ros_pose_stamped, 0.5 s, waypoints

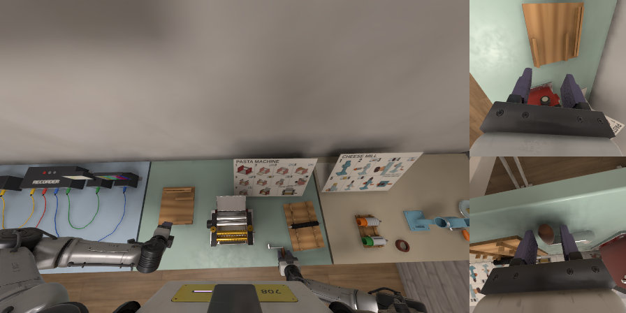R 28 -265 903, 46 1 -89, -4 100 -1, 42. L 158 307 1105, 36 14 -92, 91 -24 32, 52. Base. Head 0 69. Camera 216 0 1876, 36 0 -93, 0 -100 0
right_pose: {position: {x: 0.0283, y: -0.2647, z: 0.9034}, orientation: {x: -0.023, y: 0.972, z: 0.002, w: 0.234}}
right_gripper: {position: 0.0420}
left_pose: {position: {x: 0.1583, y: 0.3067, z: 1.1050}, orientation: {x: 0.765, y: 0.613, z: 0.190, w: 0.060}}
left_gripper: {position: 0.0523}
base: {forward: 0.0000, left: 0.0000, turn_left: 0.000}
head: {pan: 0.002, tilt: 1.200}

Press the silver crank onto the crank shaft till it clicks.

right_pose: {position: {x: 0.0285, y: -0.2651, z: 0.9037}, orientation: {x: -0.023, y: 0.972, z: 0.001, w: 0.234}}
right_gripper: {position: 0.0001}
left_pose: {position: {x: 0.1584, y: 0.3066, z: 1.1050}, orientation: {x: 0.765, y: 0.613, z: 0.190, w: 0.060}}
head: {pan: 0.005, tilt: 1.200}
